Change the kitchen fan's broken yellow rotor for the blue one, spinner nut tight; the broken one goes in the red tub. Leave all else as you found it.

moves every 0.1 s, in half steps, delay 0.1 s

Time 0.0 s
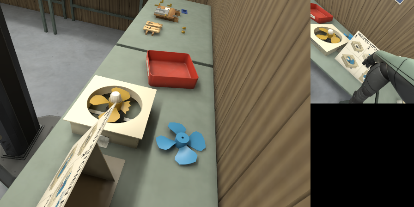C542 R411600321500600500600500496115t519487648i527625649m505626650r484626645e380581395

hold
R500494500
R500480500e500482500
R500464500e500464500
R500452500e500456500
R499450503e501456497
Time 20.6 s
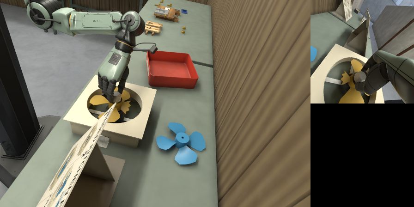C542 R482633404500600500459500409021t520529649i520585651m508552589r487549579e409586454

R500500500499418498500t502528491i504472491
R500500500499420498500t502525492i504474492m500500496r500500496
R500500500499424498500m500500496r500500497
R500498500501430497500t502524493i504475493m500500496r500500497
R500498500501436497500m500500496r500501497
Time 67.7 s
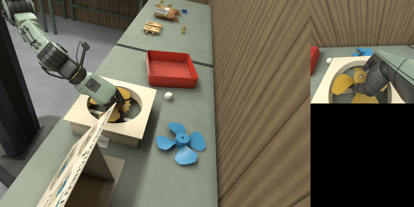C542 R481638403530584544583500444025t519526648i520586649m508552578r487550569e382590458

R500440500
R500434500m500501499r500501500
R505440508
R518452524
R533470547
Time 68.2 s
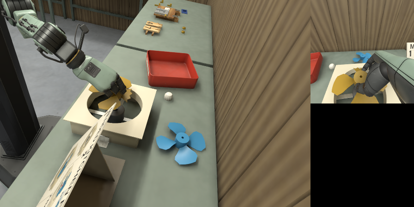C542 R482622404530585544582500443025t519526648i520586650m508554576r487552567e382590458

R551490574
R562504591
R565506596
R564506594
R563506593
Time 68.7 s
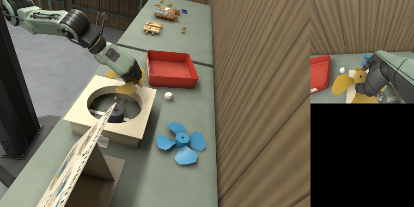C542 R495619424530585544583500444025t519526648i520586650m508554576r487552568e381590460

R566506593
R566506593
R564506594
R564506594
R566506593
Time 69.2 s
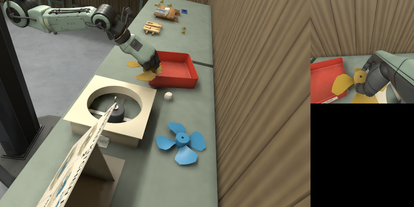C542 R513621451530585544583500444025t519526648i520586649m508554576r487552568e386590459

R566506593
R564506594
R566506593
R566506593
R566506593
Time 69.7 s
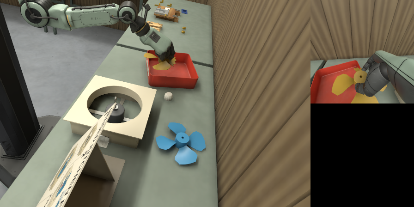C542 R530623477530585544583500444025t519526648i520586649m508554576r487552568e400588461

R554516579
R540530557
R522536531
R509530511
R502520499
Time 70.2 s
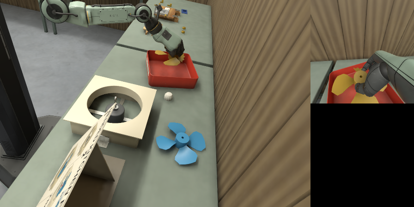C542 R543630496530585544583500444025t519526648i520586649m508554576r487552568e414584467

hold
hold
hold
R497518499
R497538499
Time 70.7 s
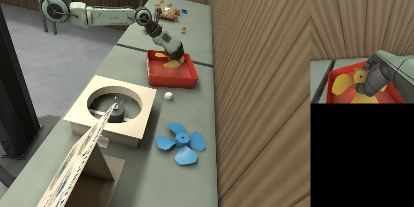C542 R543632496530584544583500444025t519526648i520586649m508554576r487552568e414584467

R497560499
R497574499
R496570498
R499552498
R499532498
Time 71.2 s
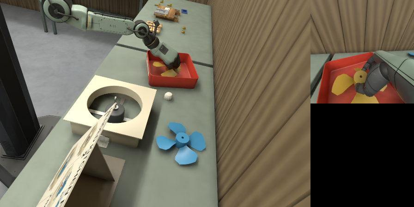C542 R542649496530584544583500444025t519526648i520586649m508554576r487552568e416583468

R499518498t502521495i503480495
Rt501507499i501493499
Rt500499500i500501500
hold
Rt500499500
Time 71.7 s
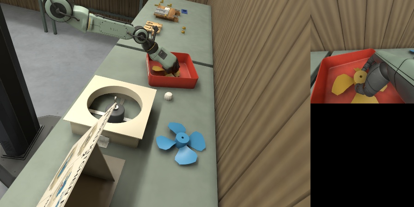C542 R542653496530584544583500444029t519524648i519588650m508554576r487552568e417583468

Ri500501500
Rt500498500i500502500
Rt500493500i500507500m500499504r500499503
Rt500492500i500507500m500499507r500499506
Rt500495500i500504500m500500507r500499506
Rm500500507r500499507
Rm500500507r500499505
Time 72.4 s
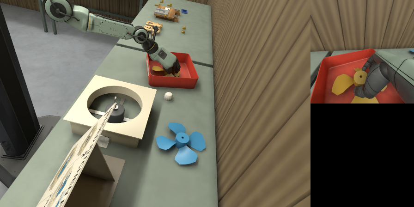C542 R542653496530584544583500444039t519516649i519596650m508553583r487550574e417583468

Rr500498505
hold
hold
R500486500t500497500i500504500
R500468500t500495500i500505500m500500501
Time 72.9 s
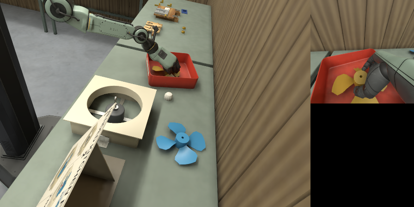C542 R542653496530584544583500444039t519516648i519595650m508553589r487548579e417583468

R500444500t500496500
R500426493
R500430471500506500500
R500448445500512500500
R504472414502516499500
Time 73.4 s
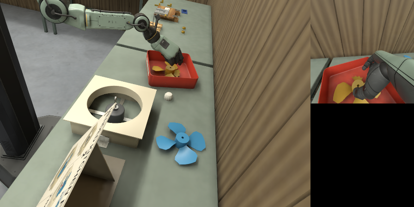C542 R542637491532584543581499441046t519512649i519600650m508553590r487548579e413584467

R505490391502520499500
R503500381502524499500
R502498379501524497500
R501498380501524497500
R502498382501524497500
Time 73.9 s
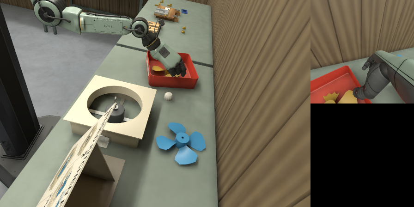C542 R544634460541583537567500426046t519512649i519600650m508553590r487548579e411585461

R504500382499524498500
R503500381499524498500
R503500381500526500500
R503498381499526498500
R504498382499524498500
